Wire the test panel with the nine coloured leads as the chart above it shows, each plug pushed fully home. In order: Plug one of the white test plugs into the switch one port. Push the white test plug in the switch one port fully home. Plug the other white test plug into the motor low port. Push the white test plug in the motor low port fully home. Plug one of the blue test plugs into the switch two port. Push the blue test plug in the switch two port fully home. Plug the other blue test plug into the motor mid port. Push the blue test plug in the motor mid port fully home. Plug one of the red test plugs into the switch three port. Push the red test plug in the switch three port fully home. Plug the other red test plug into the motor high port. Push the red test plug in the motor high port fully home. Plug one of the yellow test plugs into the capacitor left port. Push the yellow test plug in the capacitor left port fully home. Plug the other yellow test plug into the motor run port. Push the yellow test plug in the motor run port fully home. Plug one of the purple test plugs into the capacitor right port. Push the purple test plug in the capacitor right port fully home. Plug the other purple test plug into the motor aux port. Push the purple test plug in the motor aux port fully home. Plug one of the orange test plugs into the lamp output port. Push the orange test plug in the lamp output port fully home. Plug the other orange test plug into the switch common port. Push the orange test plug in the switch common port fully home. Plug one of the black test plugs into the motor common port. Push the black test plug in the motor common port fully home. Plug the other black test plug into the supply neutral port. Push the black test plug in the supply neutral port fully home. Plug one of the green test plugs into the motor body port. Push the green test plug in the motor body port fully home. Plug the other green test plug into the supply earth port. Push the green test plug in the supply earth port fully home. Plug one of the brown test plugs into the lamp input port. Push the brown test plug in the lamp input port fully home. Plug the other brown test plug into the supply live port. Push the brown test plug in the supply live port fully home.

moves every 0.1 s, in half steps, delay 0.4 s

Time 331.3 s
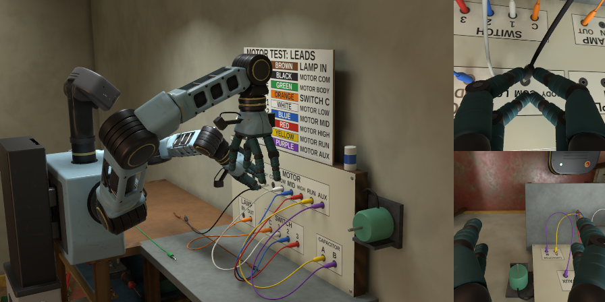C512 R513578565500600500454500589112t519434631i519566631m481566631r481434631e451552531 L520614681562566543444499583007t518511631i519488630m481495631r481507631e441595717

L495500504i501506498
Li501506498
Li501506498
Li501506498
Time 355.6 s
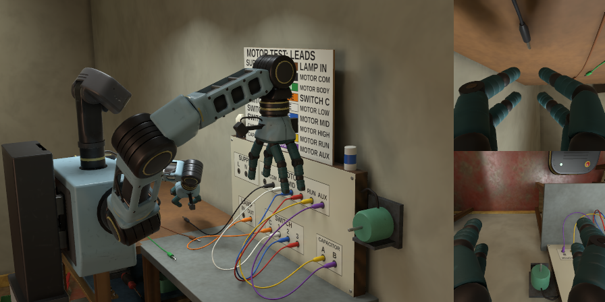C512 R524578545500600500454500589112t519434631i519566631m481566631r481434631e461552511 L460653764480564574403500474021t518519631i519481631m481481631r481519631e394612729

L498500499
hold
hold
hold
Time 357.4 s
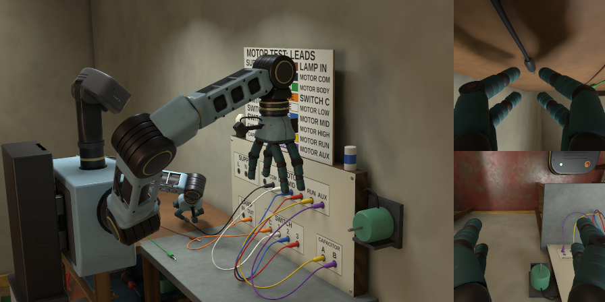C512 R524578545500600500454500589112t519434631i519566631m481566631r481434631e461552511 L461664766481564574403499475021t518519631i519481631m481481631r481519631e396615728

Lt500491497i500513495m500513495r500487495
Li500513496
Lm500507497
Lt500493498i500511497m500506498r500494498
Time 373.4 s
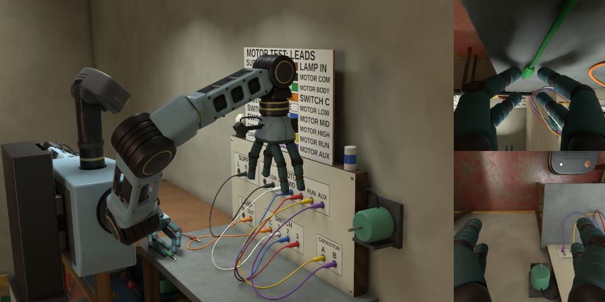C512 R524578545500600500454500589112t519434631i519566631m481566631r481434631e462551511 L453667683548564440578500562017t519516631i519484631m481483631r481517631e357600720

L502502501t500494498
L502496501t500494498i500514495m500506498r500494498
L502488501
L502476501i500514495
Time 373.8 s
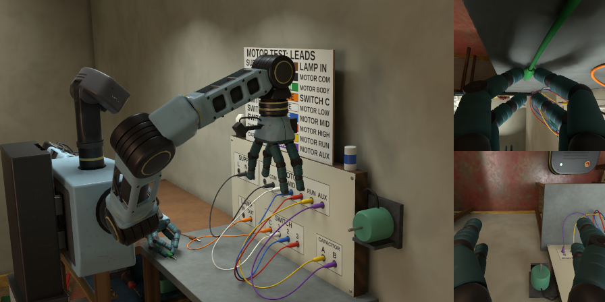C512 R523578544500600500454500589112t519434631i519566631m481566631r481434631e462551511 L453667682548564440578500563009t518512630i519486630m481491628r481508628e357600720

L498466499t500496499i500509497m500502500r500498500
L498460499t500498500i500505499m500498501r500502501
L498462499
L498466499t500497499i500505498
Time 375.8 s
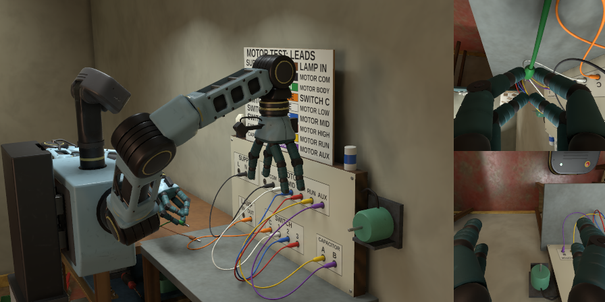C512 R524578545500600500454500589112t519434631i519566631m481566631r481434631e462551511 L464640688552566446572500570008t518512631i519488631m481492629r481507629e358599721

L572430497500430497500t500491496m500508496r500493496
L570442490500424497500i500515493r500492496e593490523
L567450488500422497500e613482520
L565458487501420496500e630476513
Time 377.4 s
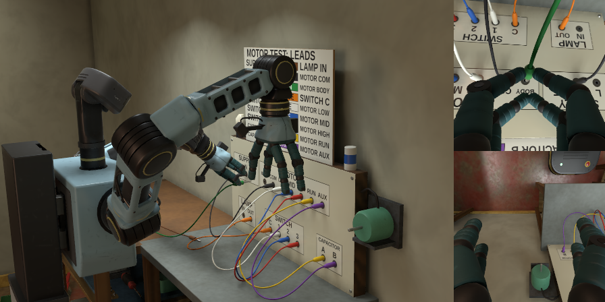C512 R524578545500600500454500589112t519434631i519566631m481566631r481434631e461552511 L509613689563566540446501584006t518511630i519489631m481494628r481506628e422592723

Lt500494499i500511496m500504499r500497499
Lt500497499i500507497m500500501r500500501
hold
Lm500501500r500499500
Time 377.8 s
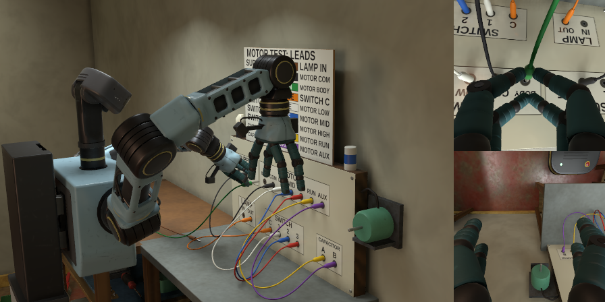C512 R524578545500600500454500589112t519434631i519566631m481566631r481434631e461552511 L514614692562566542444500583006t518511630i519489631m481494628r481506628e426592721

Lm500501499
hold
L499498502
L505498506498500506500
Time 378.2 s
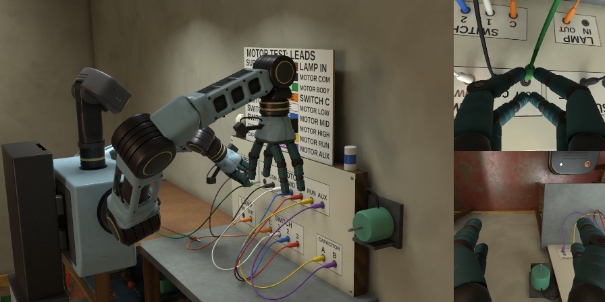C512 R524578545500600500454500589112t519434631i519566631m481566631r481434631e461552511 L515615692563566542444500583007t518512631i519488631m481493630r481507630e426593721

L513496510494502511500
L517496510494502511500
L520496510
L520498510e510494493
L519498512e505496496
L513498510503500492500e500498500
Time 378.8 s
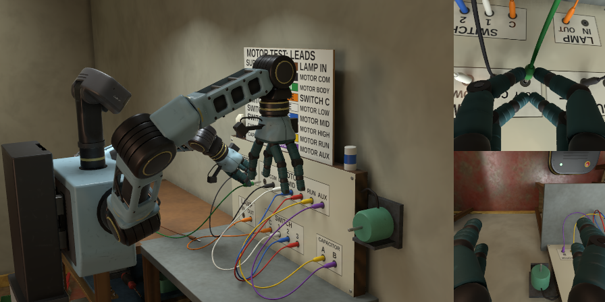C512 R524578545500600500454500589112t519434631i519566631m481566631r481434631e461552511 L516615693561568541444499583007t518512631i519488631m481492629r481507630e427592721

L506500505505500486500t500497499i500505498r500499499
L500500503507500488500t500499500i500502500m500501500r500499500
Lt500501500i500499500m500499500r500501500
Lt500503500i500497500m500497500r500504500
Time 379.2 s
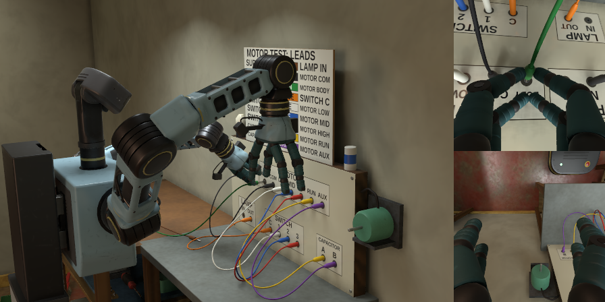C512 R524578545500600500454500589112t519434631i519566631m481566631r481434631e461552511 L519614695559570540445499583007t518512631i519488631m481492629r481507630e428592720

Lt500506500i500494500m500494500r500506500
Lt500506500i500493500m500492501r500509501
Lt500504500i500495500m500492501r500508501
Lm500494501r500506501
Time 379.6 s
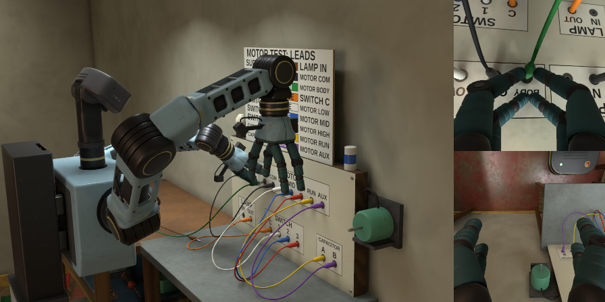C512 R524578545500600500454500589112t519434631i519566631m481566631r481434631e461551511 L521614696563565542445500583008t518512631i519488631m481492629r481507630e428592720

Lm500496501r500504501
hold
L498500499500502497500
L494500498506504489500
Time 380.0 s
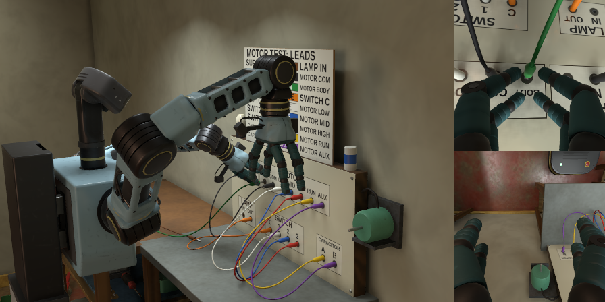C512 R524578545500600500454500589112t519434631i519566631m481566631r481434631e461551511 L521614696563565542445500583020t518519631i519482631m481485630r481515630e427592720

L490502497510506480500
L485506496516510472500
L482510494520512467500
L480510493520514467500
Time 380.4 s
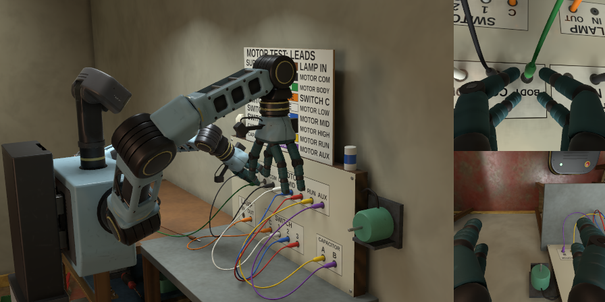C512 R524578545500600500454500589112t519434631i519566631m481566631r481434631e461551511 L521614696564564542445500584022t518519631i519481631m481481631r481518631e427592720

L482506491519512469500
L488502493511508478500
L492500497
hold
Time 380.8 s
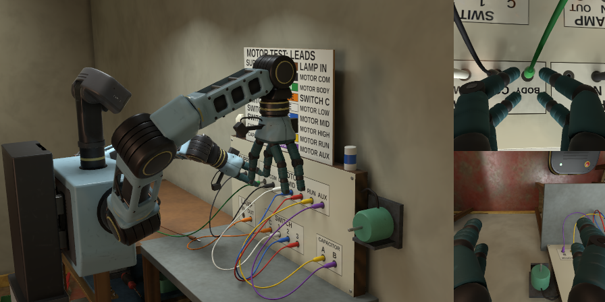C512 R524578545500600500454500589112t519434631i519566631m481566631r481434631e461551511 L519615695575550544450500586022t518519631i519481631m481481631r481519631e423595723

hold
hold
L490500500503500492500t500496500i500505500m500504500r500495500
L484500498508500486500
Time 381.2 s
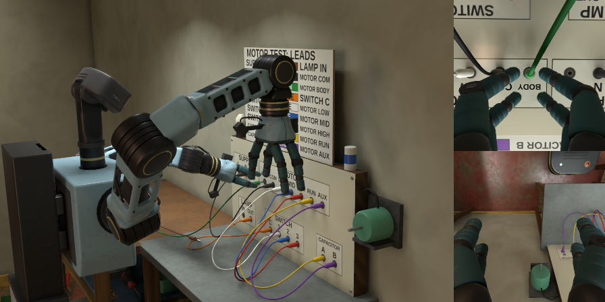C512 R524578545500600500454500589112t519434631i519566631m481566631r481434631e461551511 L518615694582538543454500589022t518519631i519481631m481481631r481519631e419598725

L484500498509500482500t500496500m500504500r500495500
L490500497509500482500t500496500i500505500m500504500r500495500
L494500498506500485500t500496500i500505500m500504500r500495500
L494502498507502488500t500496500i500505500m500504500r500495500
L494502498504500491500t500496500i500505500m500504500r500495500
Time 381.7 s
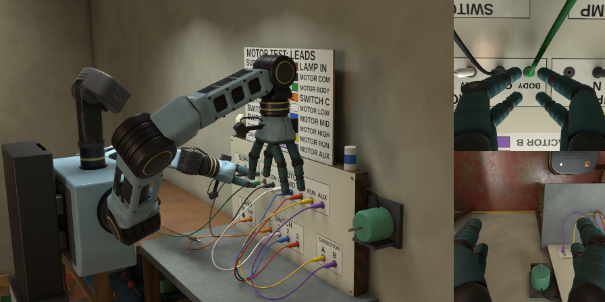C512 R524578545500600500454500589112t519434631i519566631m481566631r481434631e461551511 L517615694583534544454500589016t518516631i519484631m481484631r481516631e418599725

L496500499503500492500i500500499m500504500r500495500
Lt500501500m500504500r500495500
Lm500504501
L497498500501500498500m500505500
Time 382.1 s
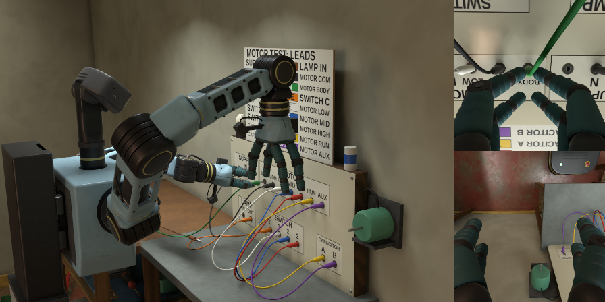C512 R524578545500600500454500589112t519434631i519566631m481566631r481434631e461551511 L516615693586525545454500589007t518512631i519489631m481488631r481510631e417601726

Lt500489495i500514494m500513493r500486492
Lt500480490i500527485m500526482r500472481
Lt500475485i500534476m500534472r500464471
Lt500483491i500525484m500529480r500469478
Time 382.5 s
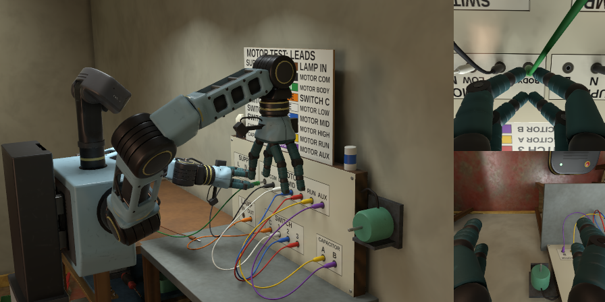C512 R524578545500600500454500589112t519434631i519566631m481566631r481434631e461551511 L515615693587521545454500589007t518512631i519488631m481492631r481506632e417601726

Lt500487494i500520489m500524485r500475484
L503502502t500491496i500514492m500519489r500479487
L506500505t501495498i500509496m500513493r500485492
L512500507t501499500i500503499m500507497r500491496
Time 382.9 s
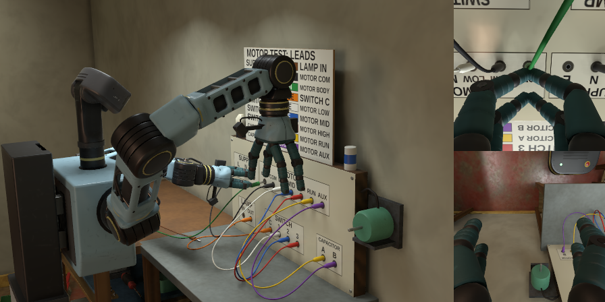C512 R523578545500600500454500589112t519434631i519566631m481566631r481434631e461551511 L515615693587521545454500589000t518505628i519495628m481494630r481504630e417601726

L516498509t500505503i500494503m500503501r500496501
L520500510
L522502511t500504502m500505500
L520502510m500508499e508496499
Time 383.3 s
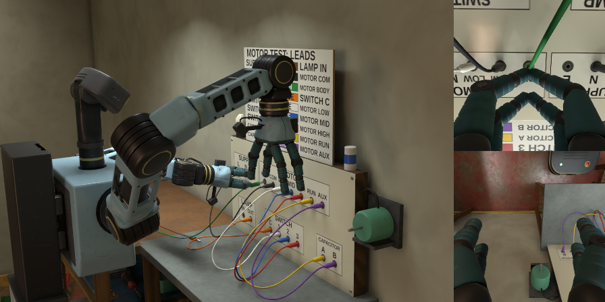C512 R523578545500600500454500589112t519434631i519566631m481566631r481434631e462551511 L515615693587521545454500589000t518505629i519495628m481494630r481504630e417601726

L517502510t500490496i500512495m500516492r500484491e507494498
L514500508t500480490i500527485m500529481r500470480
L514500508t500472483i500538473m500539468r500460466
L517500510t500474484
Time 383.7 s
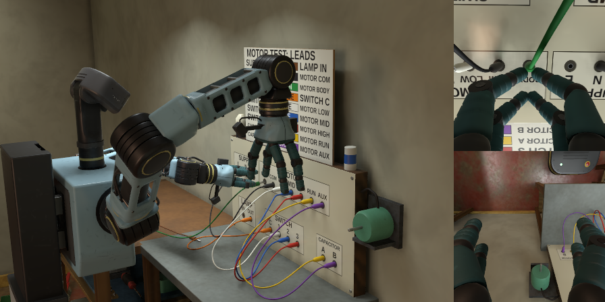C512 R523578545500600500454500589112t519434631i519566631m481566631r481434631e461551511 L518615694587521545454500589005t518511632i519489631m481492633r481505633e418601725

L520506513t501479487i500533476
L520510513
hold
L506512505t501482489i500529480m500536472r500463470
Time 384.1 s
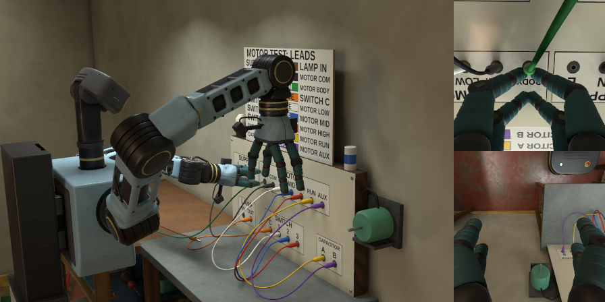C512 R523577545500600500454500589112t519434631i519566631m481566631r481434631e461551511 L520614695587520545454500589000t518506629i519493629m481494632r481504632e419600725

L494510501t501492495i500517490m500522485r500478484
L490510497t501507501i500497500m500499496r500502496
L490510497t501514503i500487503m500487499r500515499
L488510499t501513503i500486503
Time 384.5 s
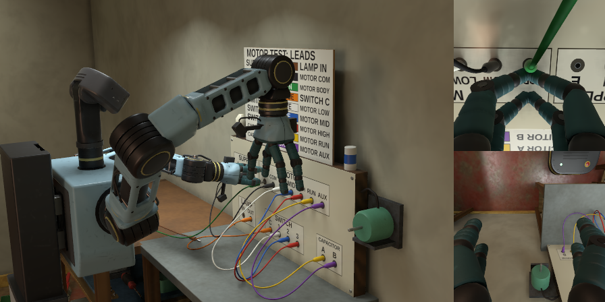C512 R523578544500600500454500589112t519434631i519566631m481566631r481434631e462551511 L522613696587520545454500589000t518504628i519495628m481494632r481504632e420600725

L490506500t501511502i500487502
Lt500504501i500493501
Lt500501500i500498500
Lt500499500r500501500
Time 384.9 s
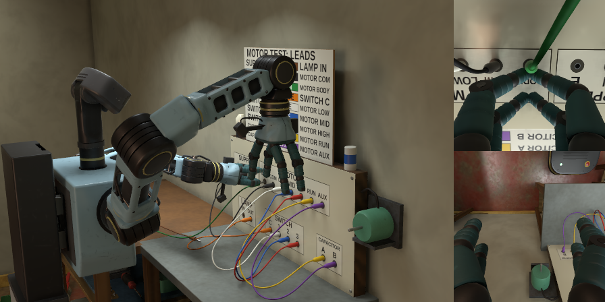C512 R524578545500600500454500589112t519434631i519566631m481566631r481434631e462551511 L521614696587521545454500589003t518511629i519491629m481491630r481507630e419600725

Li500501500
hold
L497498500499500502500
L494498498496500509500
